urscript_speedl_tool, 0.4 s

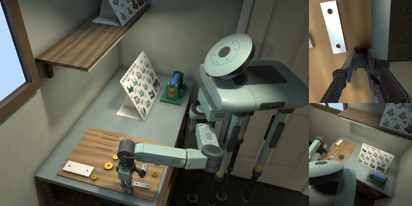R -93 1044 720, 0 100 0, -34 0 -94, 22. Base. Camera 1082, 2 61 79, 100 -3 0

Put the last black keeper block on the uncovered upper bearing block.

speedl(in_tool([0.000, -0.084, -0.105, 0.01, 0.02, 0.23]), a=5)
rq_move(229)
set_base([0.000, 0.000, 0.000])
